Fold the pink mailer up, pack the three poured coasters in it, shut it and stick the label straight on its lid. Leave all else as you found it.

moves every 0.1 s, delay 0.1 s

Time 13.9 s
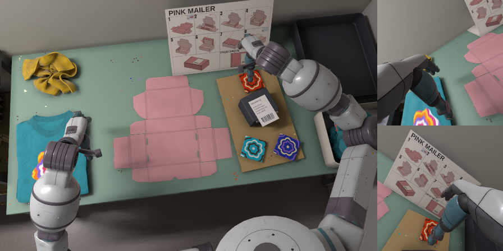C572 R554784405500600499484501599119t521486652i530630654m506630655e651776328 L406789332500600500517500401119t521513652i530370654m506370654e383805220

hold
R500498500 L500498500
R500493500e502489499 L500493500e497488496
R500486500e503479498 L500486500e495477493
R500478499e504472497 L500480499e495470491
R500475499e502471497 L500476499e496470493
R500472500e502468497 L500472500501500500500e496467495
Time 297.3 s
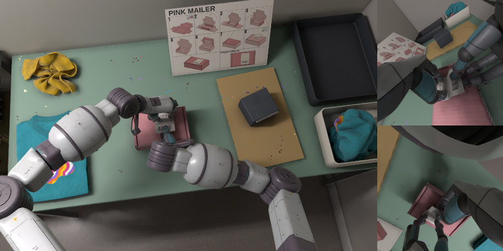C572 R477804341485548586508587452000t521547653i530564655m506564655e577794286 L473809359502600502409503459030t522467653i530417655m506417655e374728270

Lm500499500
hold
R500500501
hold
Lt498501500
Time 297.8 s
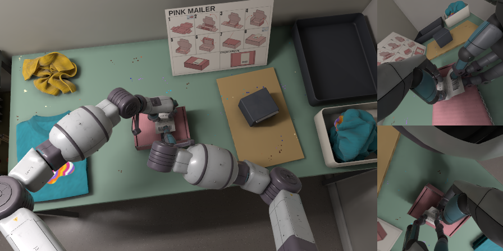C572 R477804340485548586508587452000t521547653i530564655m506564655e578794286 L473809359501600501409502459030t522467653i530417655m506417654e374728270

Rt501508497i500495498
Rt500503499i500498499m500499499
R500499502t500499500i500501500m500501500
hold
R500498502t500499500i500501500m500501500
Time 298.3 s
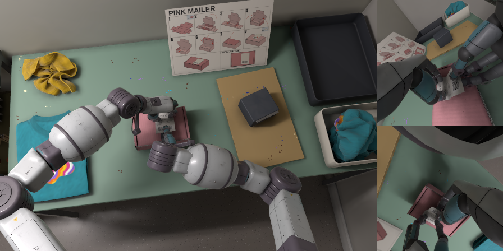C572 R477804341485548586508587452000t521546653i530565655m506565655e578794286 L473809359502600501409502459030t522467653i530417655m506417654e374728270

Rt500499500i500501500m500501500
R500499502t500497500i500503500m500503500 Li501499500
R500499502t500494500i500512501m500509500 Lt498501501
Rt500492500i500515501m500514499
Rt500495500i500513499m500513499 Lt497501501
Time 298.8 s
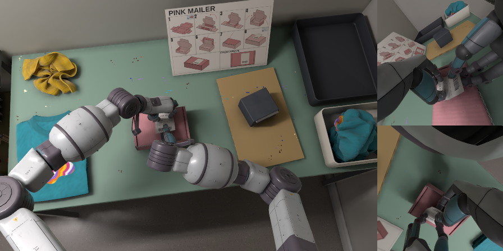C572 R477803341485548586508588452011t521541653i530573655m506572655e577794286 L473809359501600501409502459030t522467653i530417655m506417654e374728270

Ri500508498 Li499500500
Rt500501500m500499500
Ri500499500m500496500
Ri500495501
R499501502m500498500
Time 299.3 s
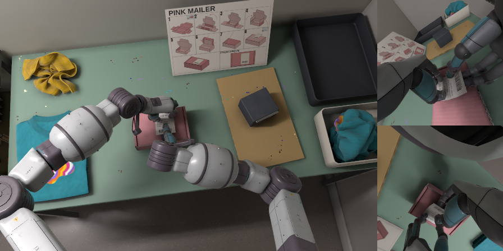C572 R477803341485548586508588452021t521539653i530582654m506579654e577794286 L473809359501600501409501459030t521467653i530416655m506417654e374728270

R499501503i500496500
R498502504i500498500
Lt498502500
hold
hold
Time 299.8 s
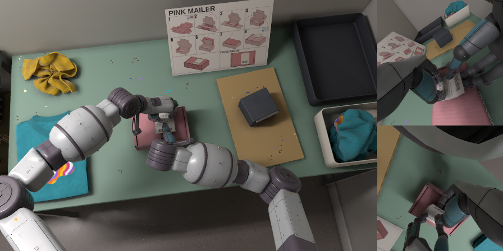C572 R477803341485548586508588452018t521539653i530577654m506578654e577793286 L473809359501600501409501459030t521467653i530416655m506417654e374728270

hold
Lm501499501
R500501501 Li500501500
R500500498 Lt498502501m500498501
R501499496
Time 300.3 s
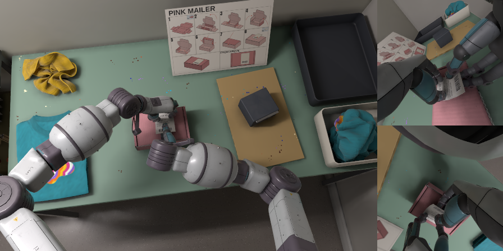C572 R477803341485548586508588452018t521539653i530577654m506578654e577793286 L473809359501600501409502459030t522467653i530417655m506417654e374728270

R501499495 Li501500500
R501500495
R500500495
R501499494
R502498491 Li499500500
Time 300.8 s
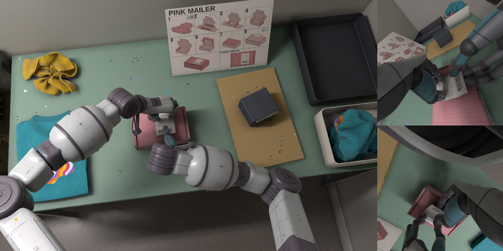C572 R477802338485548586508588452018t521539653i530577654m506578654e577794286 L473809359501600501409502459029t521467653i530417655m506417654e374728270

R504497487
R508496482 Lt498503500
R518493482e516500498
R533489490e538482511
R545486501e557461522
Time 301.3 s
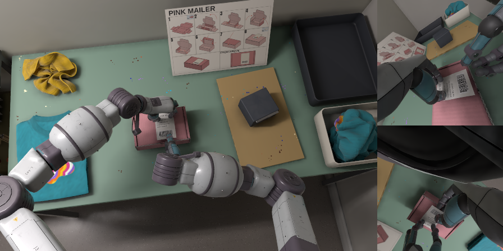C572 R483799329485548586508588453018t521539653i530577654m506578654e581795284 L473809359501600501409502459030t521467653i529417655m506417654e374728270

R551484508e567447525 Lt498503501
R550486509e563449517
R543488508e551465505 Li501499500m499498501
R531492506
R515496504
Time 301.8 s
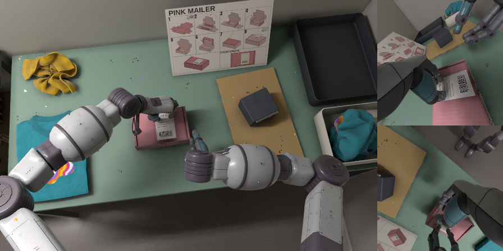C572 R506791331485548586508588453018t521539653i530577654m506578654e610774292 L473809359501600501409502459030t521468653i530417655m506417654e374728270

hold
Li499500500m500497501
hold
Lt499503501
Lm500498501
hold
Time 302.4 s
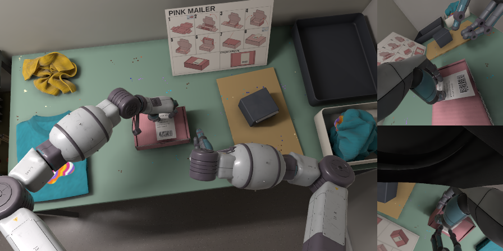C572 R509791331485548586508587452018t521539653i530577654m506578654e614773291 L473809359501600501409502459030t521467653i529416655m505417654e374728270

hold
L499502500
L500494499t499503501
L502491490m501498501e493493494
L503491479t501499500m500501500e490491490
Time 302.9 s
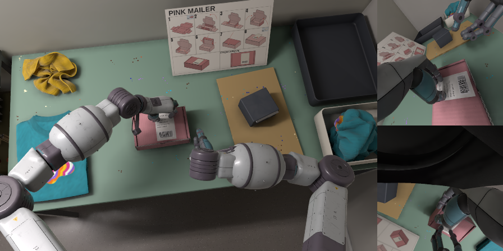C572 R509791332486549586508587452018t521539653i530577654m506578654e614773291 L473808359501600501409502459033t520469654i529416655m505415655e373728270

L504498473t501498499m500502499e489495488
L504504477t501498499e492500490
L502512486e496504495
L501514495e500505499
L500511500
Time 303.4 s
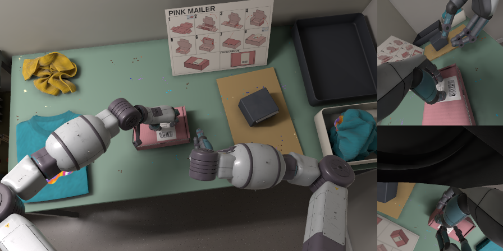C572 R509791332486548586508587452018t521539653i530577654m506578654e614773291 L475808349502600502409503459031t521468653i529416655m506417655e369726265

L500504500
L500497498
L501490496t500499500
L502488488
L503494479
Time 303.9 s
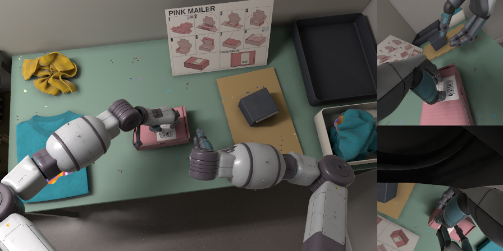C572 R509791332486549586508587452018t521539653i530577654m506578654e614773291 L475808348502600501409502459031t521468653i529416655m506417654e369726265

L503503478
L503509484e496500495
L502513492
L500514498
L500509500
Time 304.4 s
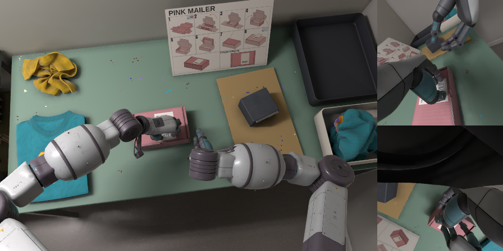C572 R509791332486549586508587452018t521539653i530577654m506578654e614773291 L476809340502600502409503459030t521467653i529416655m506417654e366725261

hold
hold
hold
hold
R502499500t500496500i500504500m500504500 L500502500t500505500i500496500m500496500
R504498500t500492500i500508500m500507500 L500497499t500510500i500493500m500491500
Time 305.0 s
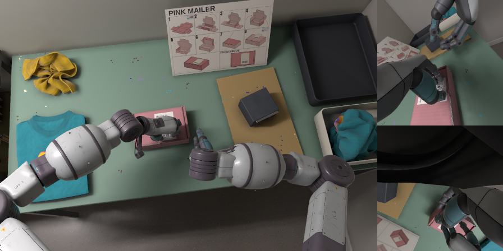C572 R509791332486549586508587452018t521539653i530577654m506578654e614773291 L476810340502600501409502459030t521467653i529416655m506417654e366726262

R506496500t500490500i500510500m500510500 L500486499t500515500i500490500m500487500
R507495499t500489500i500511500m500510500 L499474500t500513500i500490500m500489500
R508493498t500489500i500511500m500511500e509491501 L493466499500499500500t500510500i500490500m500491500e492483493
R508493497t501489500i500511500m500511500e511487503 L485464497500497500500t500508500i500490500m500491500e488481487
R509492498t501489500i500510500m500511500e513484503 L470468495499495500500t500509500i500489500m500490500e481482475
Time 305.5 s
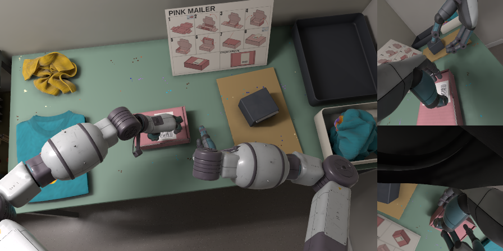C572 R512789331485549586508587452046t521525653i530592654m506592654e617771291 L475801339502600502409502459061t521483653i530403655m506401654e364722260

R510493498t500489500i500510500m500510500e514484502 L457475492499492500500e477486465
R511492497t500490500i500509500m500509500 L449478491499491501500e476488461
R511492497i500506500 L449479490499491501500e477489459
R511492498 L449479491499491501500e479490458
R510492499 L451479492499491501500e482490460
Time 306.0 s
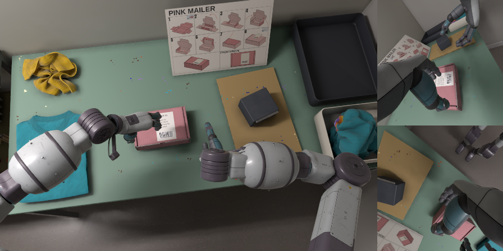C572 R517785330485549586508587452077t521509653i530607655m506607654e623764292 L454787336501600501415502447080t521492653i530392655m506392654e353715243

R509494498 L457483493499492501500e486492466
R507496498 L466487494499494501500
R505496499 L480492497
R504497500
R503498501
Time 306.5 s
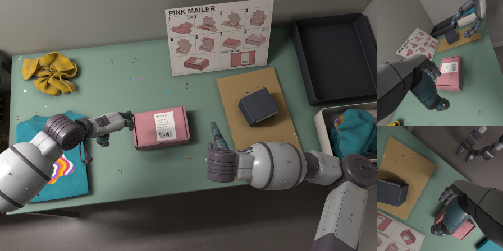C572 R521781329485549586508587452079t521508653i530608655m506608654e627762290 L435779332500600501422501437080t521492653i530392655m506392654e347711227

hold
hold
hold
hold
hold
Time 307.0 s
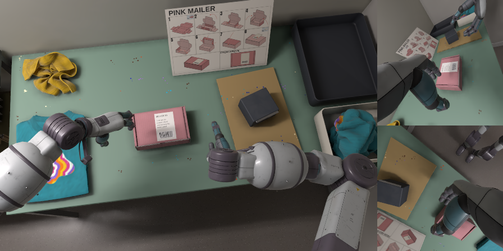C572 R522781329486549586508587452079t521508653i530608655m506608654e627762290 L435779332500600500422500437080t521492653i530392655m506392654e347711227

R501500499
R501500498
hold
hold
R500500500
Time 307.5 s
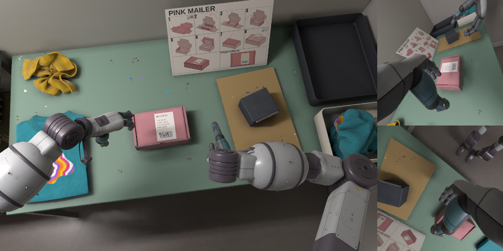C572 R522781328486549586508587452079t521508653i530608655m506608654e628762290 L435779332500600500422500437080t521492653i530392655m506392654e347711227

L500500500500499500500
hold
hold
hold
hold
hold
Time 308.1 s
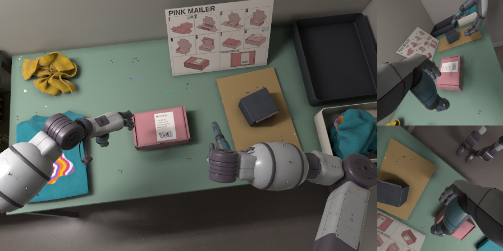C572 R522781328486549586508587452079t521508653i530608655m506608654e628762290 L435779332500600500423500437080t521492653i530392655m506392654e347711227

hold
hold
hold
hold
hold
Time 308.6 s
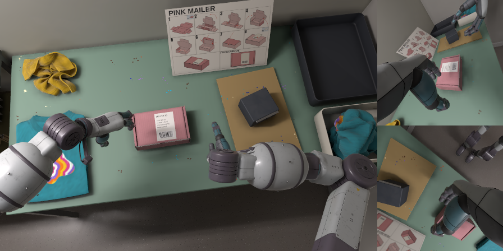C572 R522781328486549586508587452079t521508653i530608655m506608654e628762290 L435779332500600500423500437080t521492653i530392655m506392654e347711227

done
